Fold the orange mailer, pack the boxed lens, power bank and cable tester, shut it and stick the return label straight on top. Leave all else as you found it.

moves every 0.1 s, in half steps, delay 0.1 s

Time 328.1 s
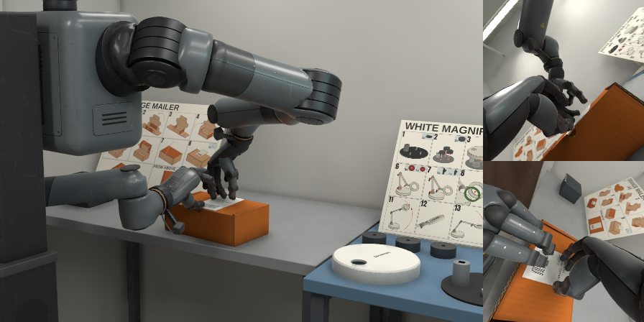C511 R490600660513599489438517577039t517522623i527584626m506571625r487540567e534531567 L479598649537548579458585468026t516475624i525432625m506432625r487459566e359583602

Ri499487499
Ri499488499
R506506497i499491499 L503500500
R504494499 L497492494
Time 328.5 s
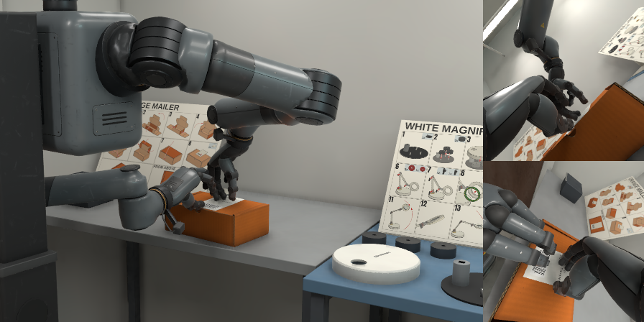C511 R490600660514598489438517576032t517522623i526571625m506571625r487540567e534531567 L479598649537548579458585468026t516475624i525432625m506432625r487459566e359583602

R501480499i500497499 L488482489
R496476496497500497500i500501500 L475476496
R491486487494500497500i500503500 L463476507
R488494484494500497500 L451478520
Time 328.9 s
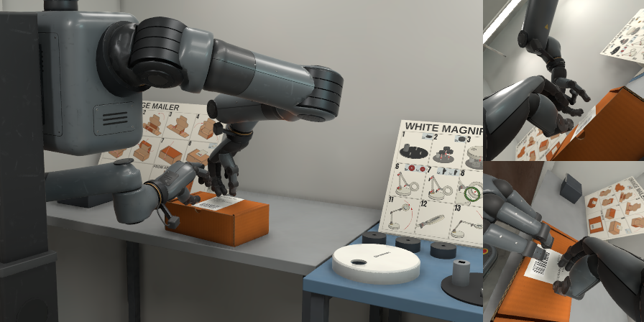C511 R490597659515598487438519576030t517523623i525568625m506571625r487540567e535530567 L476594648537548579458585468026t516475624i525432625m506432625r487459566e356582601

R488498484 L440476532
R487500482499500499500 L436476542
R486502478 L434476549e437470519
R484504479 L433474555
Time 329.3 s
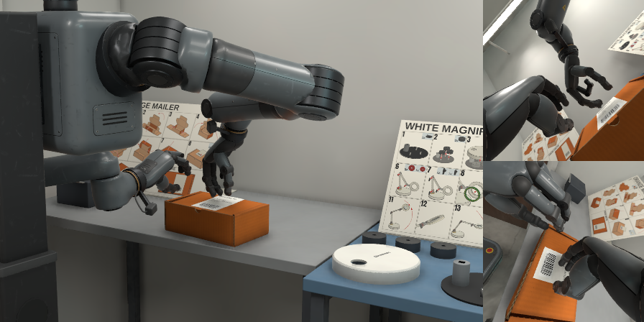C511 R487596655516598485439522576031t517523623i526571625m506571625r487540567e535529566 L462589656537548579458585468026t516475624i525432625m506432625r487459566e343577602

R484506479 L430472560
R488512484 L432474562500500500500
R489518488 L437474559
R493518493 L461476540500500497500e492484429
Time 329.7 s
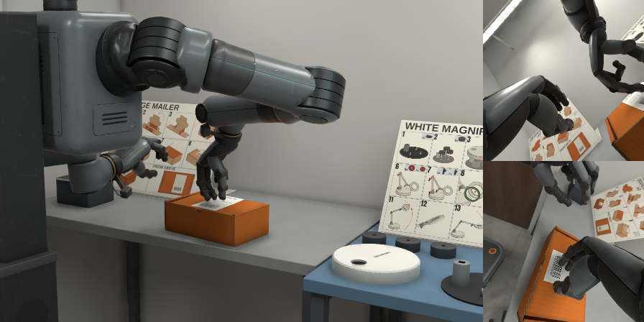C511 R484598651516598485439522576031t517523623i526571625m506571625r487540567e535530563 L447583670538548579458585468026t516475624i525432625m506432625r487459566e330569607

R499516496 L479484524e553502329
R503512497 L482490516503498500500e597500305
R504514496 L485496511e600490354
R503522497 L493502507e557492432
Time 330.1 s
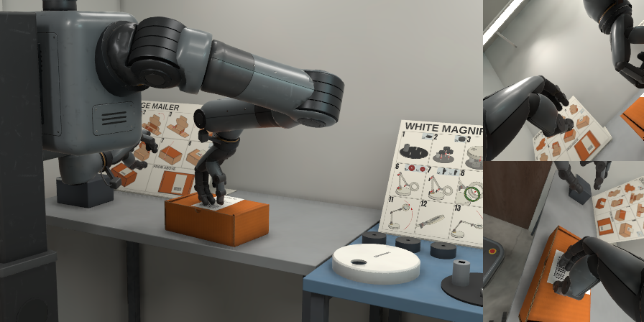C511 R483601650516598486438521576031t517523623i526571625m506571625r487540567e535532563 L440580675538548580459585468026t516475624i525432625m506432625r487459566e338567579

R501528499 L498502507499500501500e515498484
Le500502500
R507524493i500504501 L504500502e540496467
R509524492i501506502m500504501 L506500500e499502501
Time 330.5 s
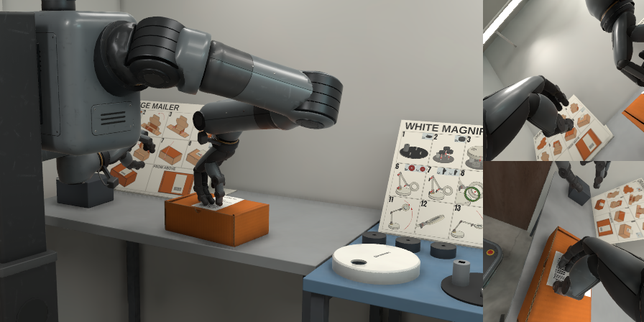C511 R482601651516598487438520576027t517523623i525566623m506567623r487540567e535532563 L439580676537548579458585468026t516475624i525432625m506432625r487459566e345565570

Ri501507502 Le472504525
Ri501507502m500504501
Ri501507502
Ri501508503m500505502
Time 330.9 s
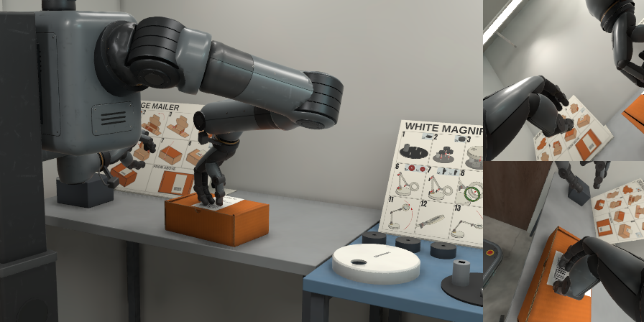C511 R482601651515598487438520576029t517523623i525567623m506569623r487540567e535532563 L439580676537548579458585468026t516475624i525432625m506432625r487459566e345565570

Ri501509503
Ri501510503 L507502502
Ri501510503m500505502 L508502503
Ri501511502
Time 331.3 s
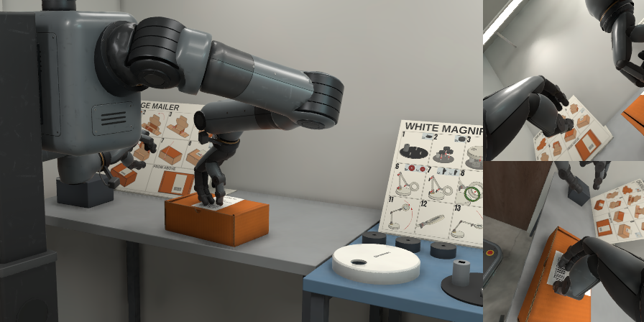C511 R482601651515598487438519576030t517523623i525568624m506570624r487540567e535532563 L440580675537548579458585468026t516475624i525432625m506432625r487459566e345566570

Ri501512502 L504502504
hold
Ri501513502
R506522495i501513502
R506510495i501514502
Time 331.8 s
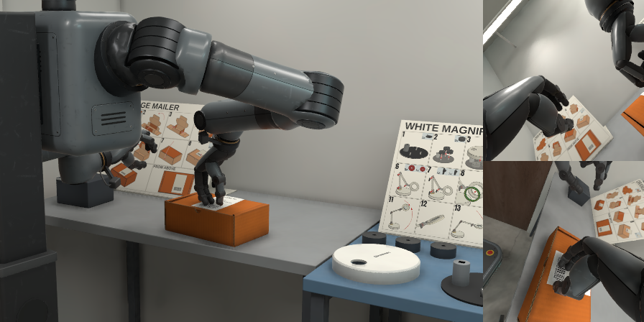C511 R482601651515598488438519576030t517523623i525568624m506571624r487540567e535532563 L440580676537548579458585468026t516475624i525432625m506432625r487459566e346566570

R506498495i501514502
R503486497
R505480509m500499500
R518484526i500497499m500497499
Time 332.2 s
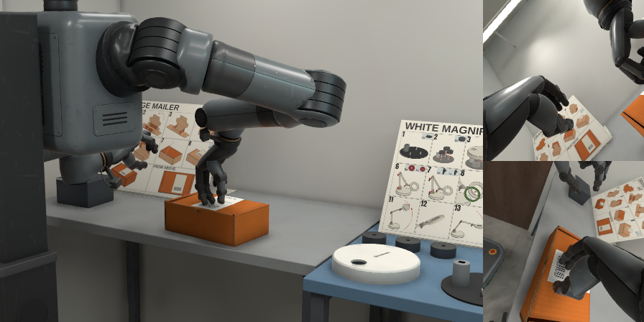C511 R484599650516598485438521576038t517523623i526580626m506574626r487540567e535531562 L441581676537548579458585468026t516475624i525432625m506432625r487459566e346566570

R532492541i499491499
R536496549i499490498m500497499
R534500547e493492531
R530510540e492496526 Le499500501
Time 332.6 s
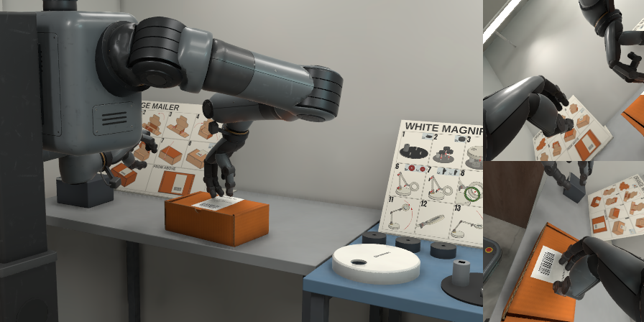C511 R489597658516598485438522576034t517522623i526574625m506572625r487540567e534530568 L441580676537548579458585468026t516475624i525432625m506432625r487459566e346566570

R523518528i500499500
R512520513
R503520503
R501522499
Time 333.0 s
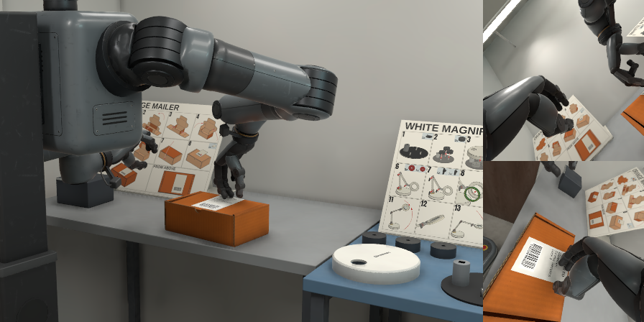C511 R494600664516597485438522576031t517523623i526570624m506570625r487540567e533530572 L441580676537548579458585468026t516475624i525432625m506432625r487459566e346566570

R503526497m500501500
R504526496i500504501
Rm500503501
Ri501507502m500504501
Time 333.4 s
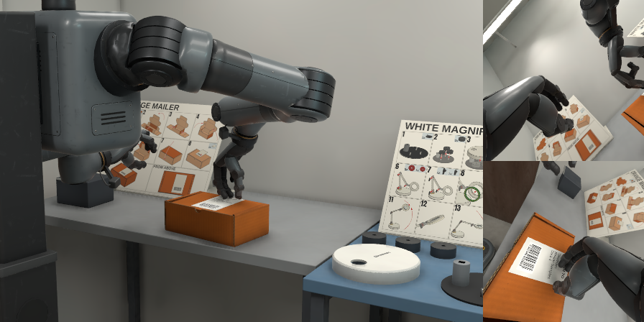C511 R493601665516598487438520576028t517523623i525566623m506568623r487540567e532531572 L440580676537548579458585468026t516475624i525432625m506432625r487459566e346566570

Ri501508503m500505502
Ri501509503
Ri501510503m500505502
R506520492t500496500i501516502m500511501 L500500506t500504500i500496500m500496500e509500492
R505510493t500490500i502524501m500518501 L492496512501500499500t500509500i501490500m500490500e527494473
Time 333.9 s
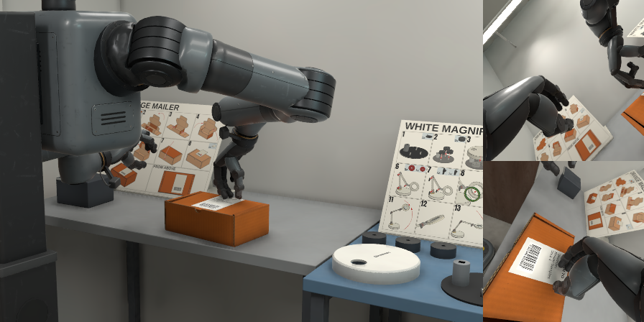C511 R493601665515598487438520576029t517523623i525567624m506569624r487540567e533531572 L440580676537548579458585468026t516475624i525432625m506432625r487459566e346566570

R504500496t500485500i503531499m500525500 L486492518500500500500t500514500i501485500m500486500e542490463
R501488499t500483500i504537497m500529499 L482492519t500517500i502483500m500483500e537492469
R500474497i503531495m500523498 L478492520t500515500i501486500m500485500e526496482
R507450493i501509498m500513498 L476492519e513498494
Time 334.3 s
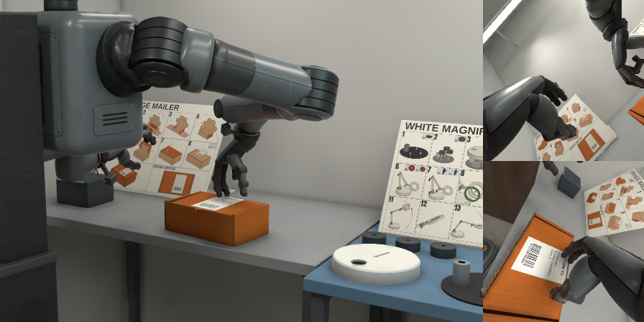C511 R494598664516598485438521576076t517507623i529601623m506597624r487540567e533530571 L437579679538548579458585468059t516490624i527415625m506415625r487459566e353565564

R524436481i499490502m500494501 L478492514e504500499
R546440461i498484504m500488502 L481492512
R565446447 L487492509
R580448439m500494500 L494496505
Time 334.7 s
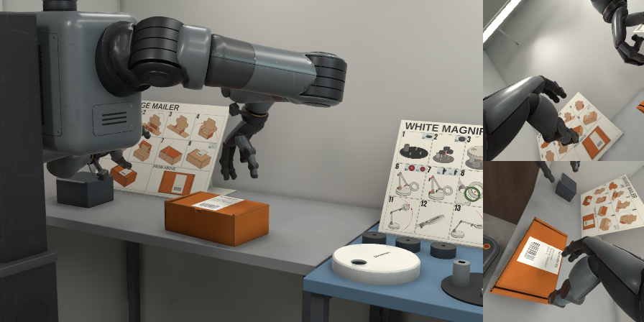C511 R502586658517597485438522576076t517502623i528595624m506595624r487540567e536523566 L432577682538548579458585468072t516498624i528409625m506408625r487459566e354565563

R585450436i500498500 L499500501
R583452436m500499500e510454424
R572456443500502500500
R552468459
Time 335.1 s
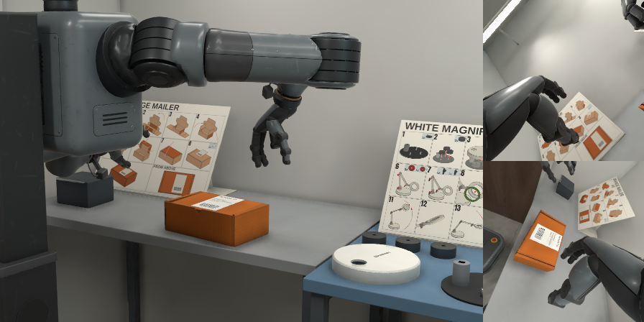C511 R520575645516598485439522576073t517502623i528591625m506592624r487540567e540514549 L432577683538548579458585468072t516498624i528409625m506408625r487459566e354565563

R534480475
R516492491
hold
hold
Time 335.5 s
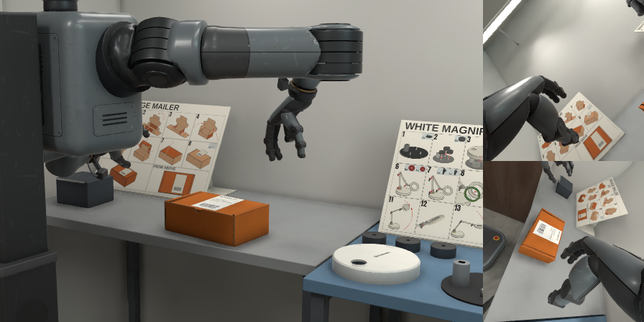C511 R526571640516598485439522576073t517502623i528591625m506592625r487540567e540510542 L432577683538548579458585468072t516498624i528409625m506408625r487459566e354565563

hold
hold
hold
L497500500
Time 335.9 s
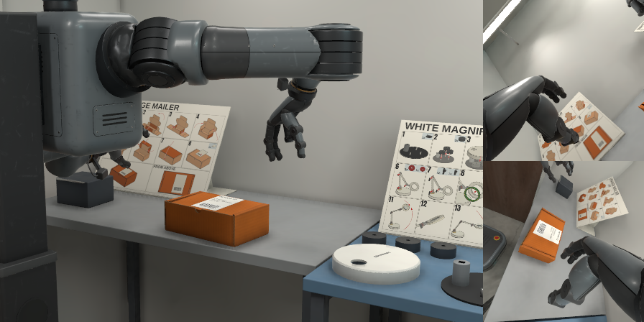C511 R526571640516598485439522576073t517502623i528591625m506592625r487540567e540510542 L432577683538548579458585468072t516498624i528409625m506408625r487459566e354565563

L496500498
hold
hold
hold
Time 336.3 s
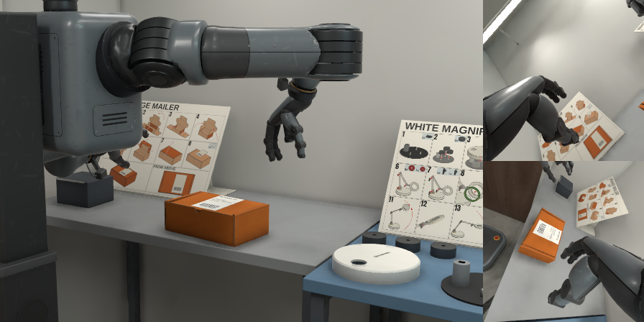C511 R526571640516598485439522576073t517502623i528591625m506592625r487540567e540510542 L431577683538548579458585468072t516498624i528409625m506408625r487459566e354564563

hold
hold
hold
hold
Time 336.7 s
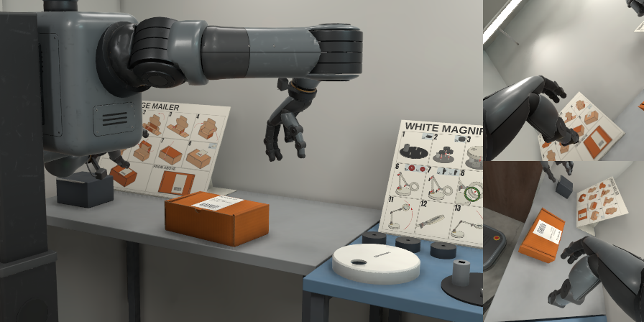C511 R526571640516598485439522576073t517502623i528591625m506592625r487540567e540510542 L431577683538548579458585468072t516498624i528409625m506408625r487459566e354564563

hold
hold
hold
hold
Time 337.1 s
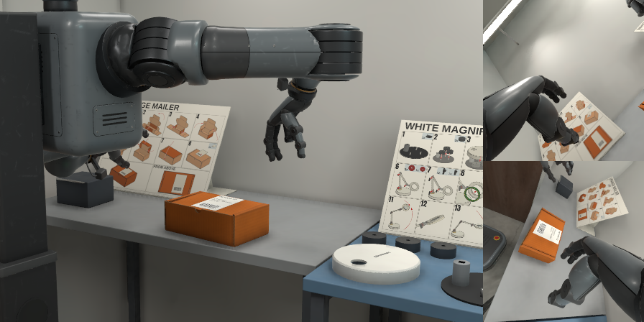C511 R526571640516598485439522576073t517502623i528591625m506592625r487540567e540510542 L431577683538548579458585468072t516498624i528409625m506408625r487459566e354564563

done
